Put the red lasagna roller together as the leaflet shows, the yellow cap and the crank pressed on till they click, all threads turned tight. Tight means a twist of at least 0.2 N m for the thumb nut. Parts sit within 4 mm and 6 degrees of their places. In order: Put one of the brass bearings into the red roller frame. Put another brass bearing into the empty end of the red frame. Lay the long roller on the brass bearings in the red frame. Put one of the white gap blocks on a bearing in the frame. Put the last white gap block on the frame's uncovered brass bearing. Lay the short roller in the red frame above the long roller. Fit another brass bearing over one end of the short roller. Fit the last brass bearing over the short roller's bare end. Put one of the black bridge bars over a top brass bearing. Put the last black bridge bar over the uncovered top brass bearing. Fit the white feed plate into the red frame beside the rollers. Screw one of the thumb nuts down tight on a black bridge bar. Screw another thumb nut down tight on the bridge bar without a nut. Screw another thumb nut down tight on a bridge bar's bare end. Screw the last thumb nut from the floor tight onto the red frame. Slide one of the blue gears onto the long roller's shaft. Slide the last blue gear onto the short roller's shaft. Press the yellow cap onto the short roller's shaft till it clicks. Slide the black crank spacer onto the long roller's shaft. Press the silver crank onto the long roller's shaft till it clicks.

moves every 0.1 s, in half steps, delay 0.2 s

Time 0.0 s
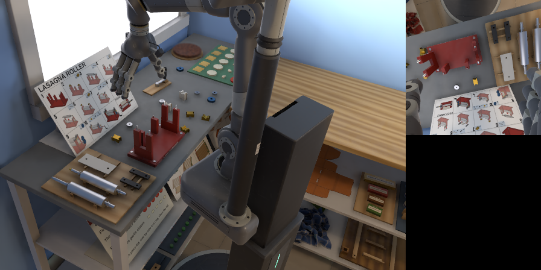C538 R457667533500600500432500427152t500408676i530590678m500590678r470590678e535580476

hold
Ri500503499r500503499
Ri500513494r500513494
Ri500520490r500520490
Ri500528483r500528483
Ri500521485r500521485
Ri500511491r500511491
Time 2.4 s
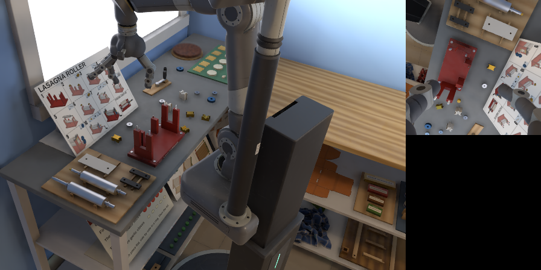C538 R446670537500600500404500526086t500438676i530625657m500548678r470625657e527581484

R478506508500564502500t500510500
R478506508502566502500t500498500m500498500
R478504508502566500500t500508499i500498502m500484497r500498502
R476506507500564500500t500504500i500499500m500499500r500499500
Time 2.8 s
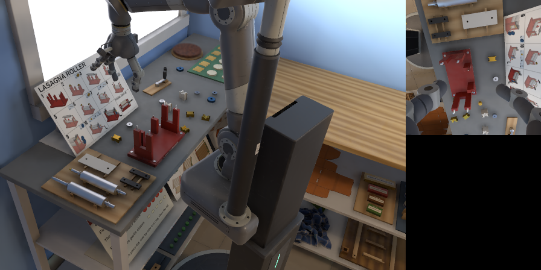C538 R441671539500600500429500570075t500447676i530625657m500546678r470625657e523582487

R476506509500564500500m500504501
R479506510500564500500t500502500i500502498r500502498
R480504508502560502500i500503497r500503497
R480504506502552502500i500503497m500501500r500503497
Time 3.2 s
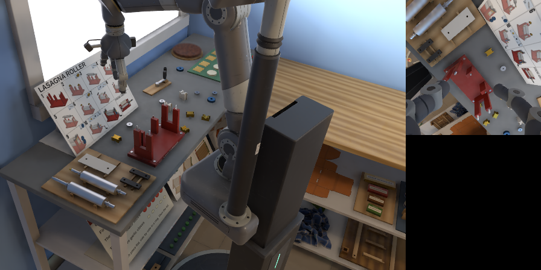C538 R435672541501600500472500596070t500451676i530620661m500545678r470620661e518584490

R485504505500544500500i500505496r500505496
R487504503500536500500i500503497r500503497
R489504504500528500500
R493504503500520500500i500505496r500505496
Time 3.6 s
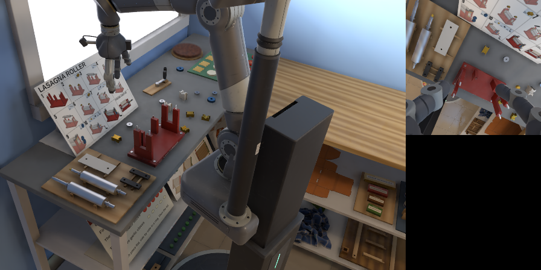C538 R431673542501600500510500599071t500452676i530620661m500545678r470620661e514585492

R496504501500512502500i500503497r500503497
hold
Ri500505496r500505496
Ri500505496r500505496
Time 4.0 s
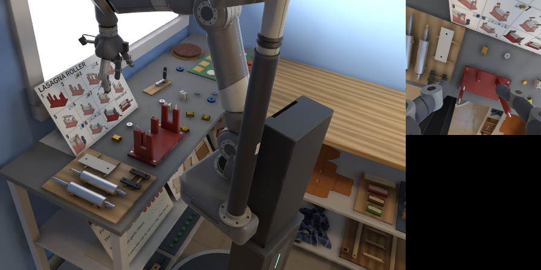C538 R431674542500600500518500598071t500452676i530619662m500545678r470619662e513586492

hold
Ri500503497r500503497 B500500497
B500500488
B500500477
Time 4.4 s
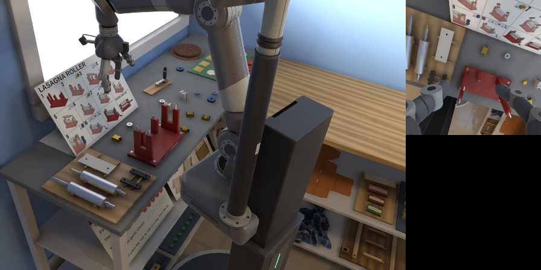C538 R431674543500600500518500598071t500452676i530624658m500545678r470624658e514586492

R501500504500502500500 B500500466
B500500455
R502500500500500500500 B500500446
R502500500 B500500439
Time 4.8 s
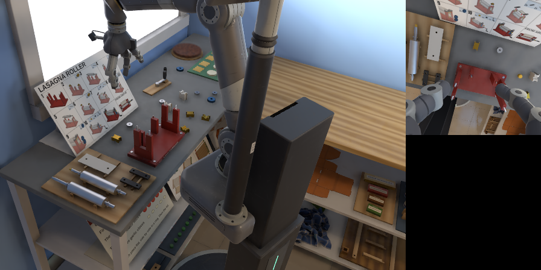C538 R439674554500600500528500596071t500452676i530625657m500545678r470625657e517586496

B500500432
R502500502 B500500428
B500500425
B500500423
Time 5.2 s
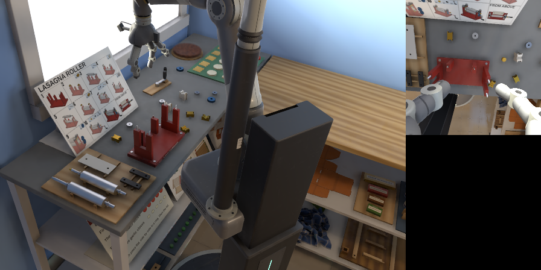C538 R461674576500600500547500588071t500452676i530625657m500545678r470625657e524586502

B500500424
B500500427
B500500431
B500500436
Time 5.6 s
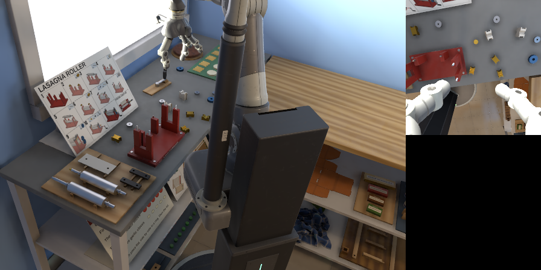C538 R493674595500600500568500573071t500452676i530625657m500545678r470625657e535586508

B500500443
B500500452
R498498498 B500500462
B500500473
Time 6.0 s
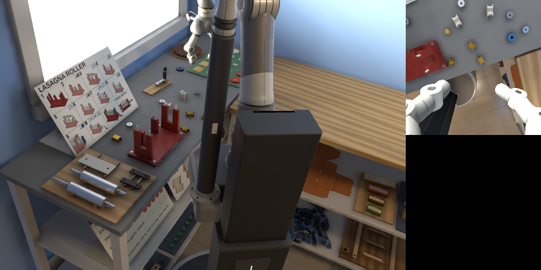C538 R514674603500600500579500562071t500452676i530625657m500546678r470625657e543586510

R498500500 B500500484
R496500499
B500500499
B500500499
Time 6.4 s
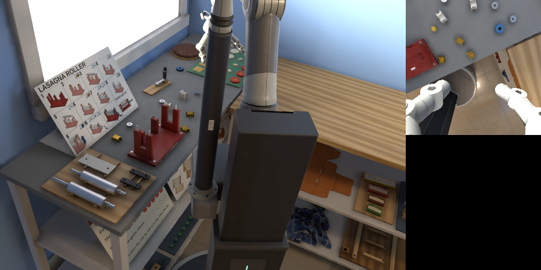C538 R522674604500600500582500557071t500452676i530625657m500546678r470625657e546586510

B500500497
B500500495
B500500493
B500500491
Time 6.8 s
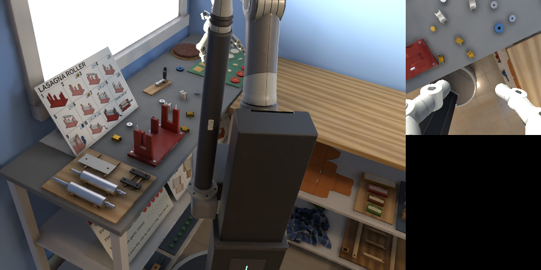C538 R523674604500600500583500556071t500452676i530625657m500546678r470625657e546586510

B500500490
B500500489
B500500488
B500500487
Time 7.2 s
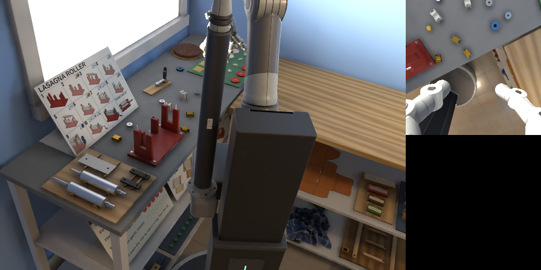C538 R528674605500600500584500554071t500452676i530625657m500546678r470625657e547586510

B500500486
B500500485
B500500485
B500500484
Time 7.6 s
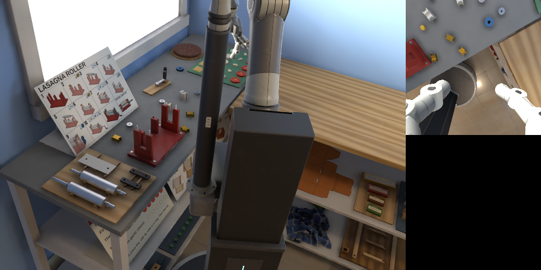C538 R534674606500600500587500550071t500452676i530625657m500546678r470625657e549586510

B500500483
B500500483
B500500483
B500500483
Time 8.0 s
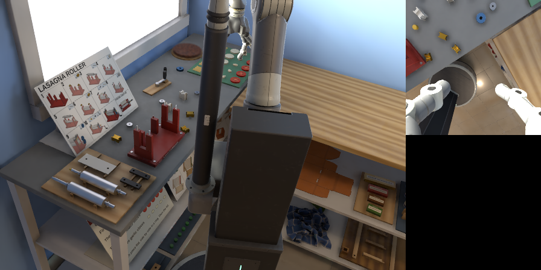C538 R541674607500600500589500546071t500452676i530625657m500546678r470625657e552586510

B500500483
B500500483
B500500483
B500500483
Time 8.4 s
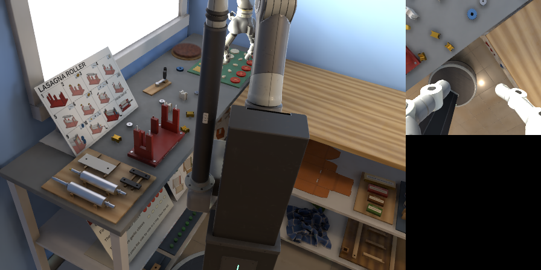C538 R550674607500600500591500540071t500452676i530625657m500546678r470625657e555586510

B500500484
B500500485
B500500486
B500500487
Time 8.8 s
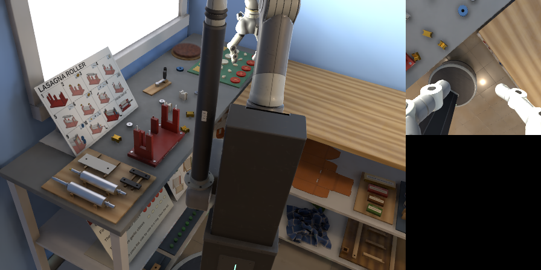C538 R556674607500600500593500536071t500452676i530625657m500546678r470625657e557586510

B500500488
B500500489
B500500490
B500500491
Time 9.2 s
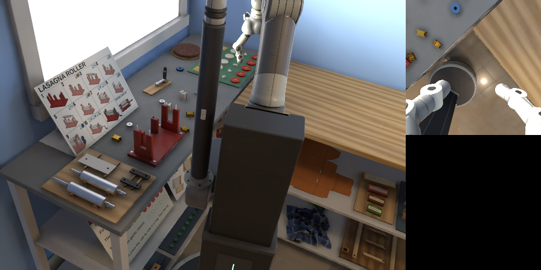C538 R562674607500600500595500532071t500452676i530625657m500546678r470625657e559586510

B500500492
B500500494
B500500496
B500500497
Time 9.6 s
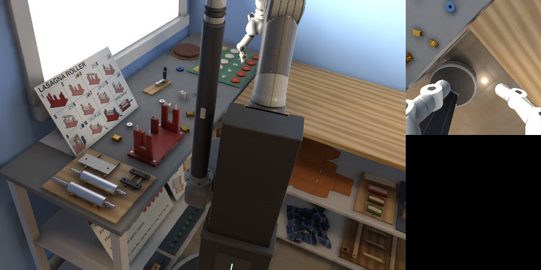C538 R565674607500600500595500530071t500452676i530625657m500546678r470625657e560586510

hold
hold
hold
hold
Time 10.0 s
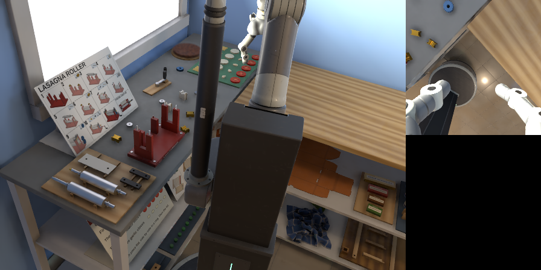C538 R566674607500600500595500530071t500452676i530625657m500546678r470625657e560586510

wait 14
B498500500
B490500500
B475500500
B460500500
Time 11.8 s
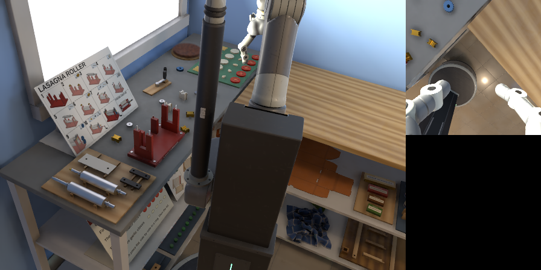C538 R565674604500600500595500530071t500452676i530625657m500546678r470625657e560586508

B451500500
B450500500
B455500500
B465500500
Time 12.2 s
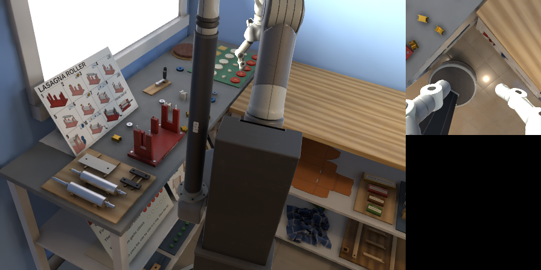C538 R560674585500600500595500530071t500452676i530625657m500546678r470625657e555586489

B480500500
B497500496
B513500485
B528499469
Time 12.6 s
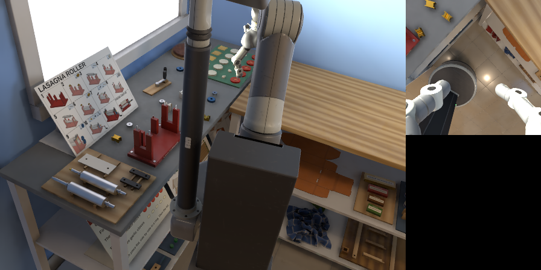C538 R558673576500600501596500530071t500452676i530625657m500546678r470625657e552585479

R505502503 B540498454
B549498444
B556497437
B559496432
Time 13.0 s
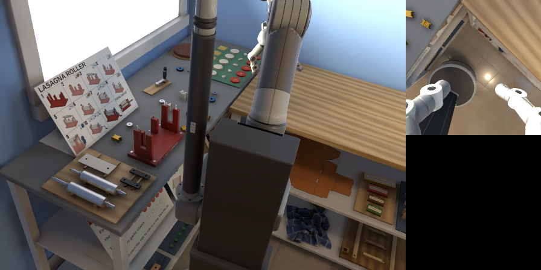C538 R587674591500600500599500515071t500452676i530625657m500545678r470625657e564585494

R504500501 B557497434
B552497442
B544498450
B532499463
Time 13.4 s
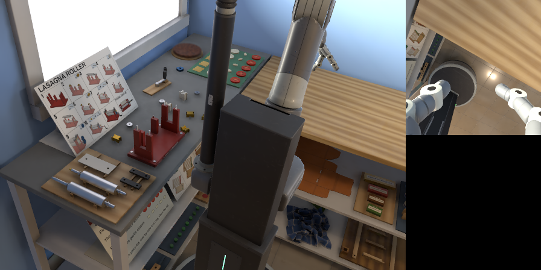C538 R622674602500600500600500497071t500452676i530625657m500546678r470625657e585586512

R497498497 B519499478
B507499493
R492498498 B501500507
B502500517
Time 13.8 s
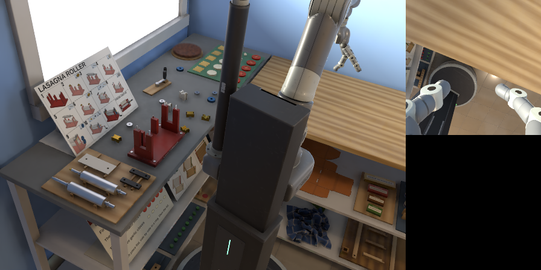C538 R638674604499600500599501489071t500452676i530625657m500546678r470625657e593586518

B504500525
B506500533
B507500542
R498498502 B509500550
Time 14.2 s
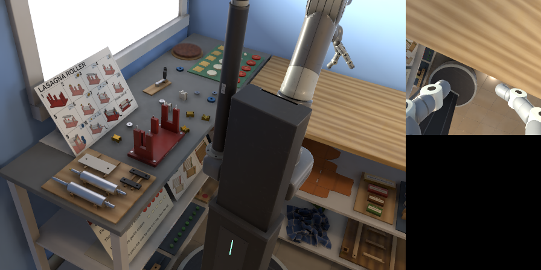C538 R627674612500600500600500498071t500452676i530625657m500546678r470625657e591586521

B510500557
B511500563
R498500500 B512500568
B513500573
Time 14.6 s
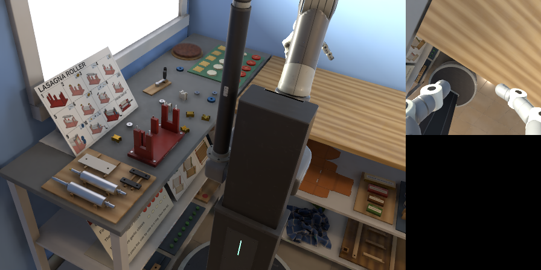C538 R607674623500600500599500514071t500452676i530625657m500546678r470625657e586586528

B514501577
B515501580
B515501581
B514501582
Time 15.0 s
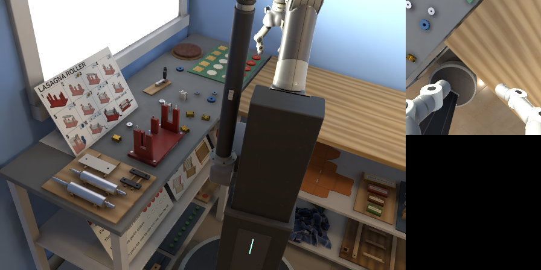C538 R576674633500600500593500536071t500452676i530625657m500546678r470625657e577586536

B514501581
B514501578
B514501575
B513501572
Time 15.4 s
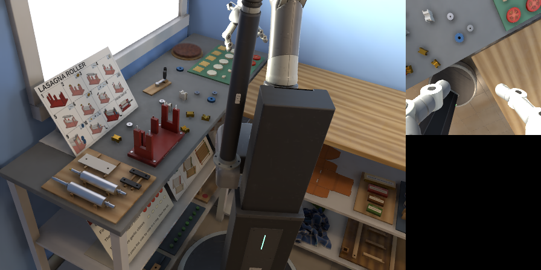C538 R537674636500600500580500560071t500452676i530625657m500546678r470625657e565586542

B512501567
B511500561
B510500554
R502500500 B509500546
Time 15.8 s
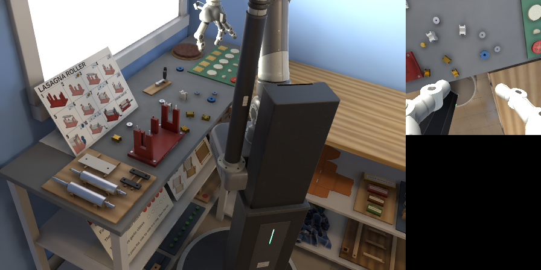C538 R508674631500600500566500575071t500452676i530625657m500546678r470625657e555586545

B507500539
R502500500 B505500530
B504500521
B503500511
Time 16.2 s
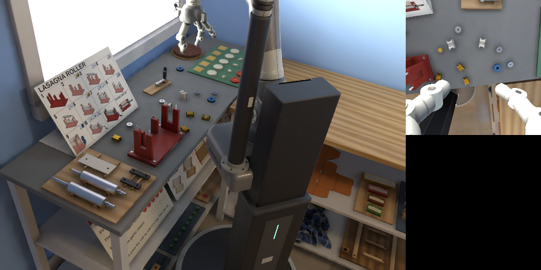C538 R493674626500600500558500582071t500452676i530625657m500546678r470625657e548586546

R503500503
hold
hold
hold
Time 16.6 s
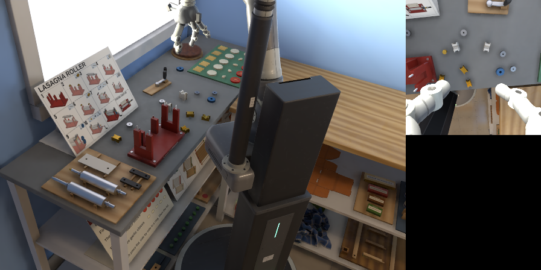C538 R492674626500600500557500582071t500452676i530625657m500546678r470625657e547586546

R508518493500498500500t500503500m500497500 B500500500
R519538486500494500500t500511500m500489500
R530560474500490500500t500512500m500488500
R538580467500488500500t500512500m500487500
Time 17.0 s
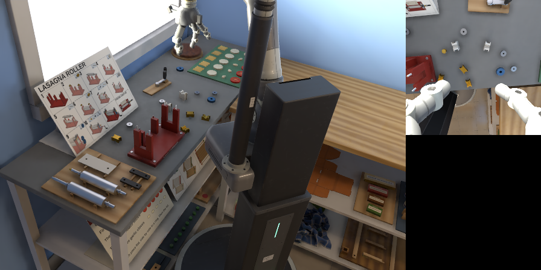C538 R494678624500600500555500584064t500455676i530625657m500542678r470625657e548585545

R545592463500486500500t500512500m500494500
R550598460500486500500t500505500m500494500
R550600460500484500500t500505500m500496500
R548600459500484500500t500504499i500499501m500492498r500499501
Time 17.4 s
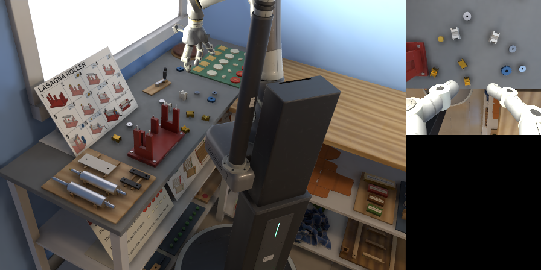C538 R505701615500600500544500590039t500468676i530625657m500530678r470625657e551584542

R550600460502486500500t500514496i500494505m500479493r500494505
R550598460502486500500t500504499i500499501m500493498r500499501
R545592461500486500500t500498501i500501499m500506502r500501499
R538582467500488500500
